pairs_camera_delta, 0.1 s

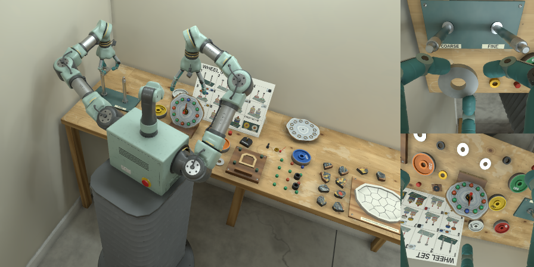R -51 -220 1663, -9 71 70, -83 -44 34, 142, tips 0 -82 147, 71 41 147, -71 41 147. L -496 -341 1975, -9 71 70, 98 -5 18, 48, tips 0 30 136, 30 -13 136, -30 -15 136. Base. Camera 1409, 10 -71 -70

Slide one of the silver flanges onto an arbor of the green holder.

R: position x=+0 y=+0 z=+0 rotation rx=+0.0 ry=+0.0 rz=-0.1 thumb thumb_x=+0 thumb_y=+0 thumb_z=+0 index index_x=+0 index_y=+0 index_z=+0 | L: position x=-34 y=-14 z=+15 rotation rx=+0.8 ry=-6.0 rz=-5.3 grip=-14 thumb thumb_x=+0 thumb_y=+0 thumb_z=+0 index index_x=-9 index_y=+1 index_z=-2 middle middle_x=+9 middle_y=+2 middle_z=-3 | base forward=+0 left=+0 turn_left=+0.0
